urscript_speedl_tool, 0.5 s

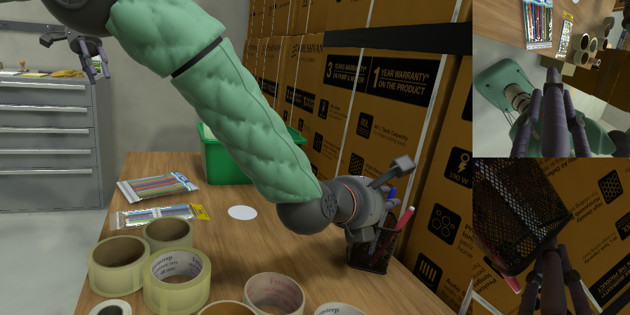R 295 237 515, 78 20 60, -61 -1 79, 18. L -362 84 842, 45 76 -47, 75 -61 -27, 34. Camera 361, 2 32 95, 100 -7 0

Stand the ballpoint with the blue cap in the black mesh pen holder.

speedl(in_tool([-0.001, 0.000, 0.001, 0.00, 0.00, 0.00]), a=5) # right
rq_move(172) # right
speedl(in_tool([0.000, 0.000, 0.000, 0.00, 0.00, 0.00]), a=5) # left
rq_move(171) # left
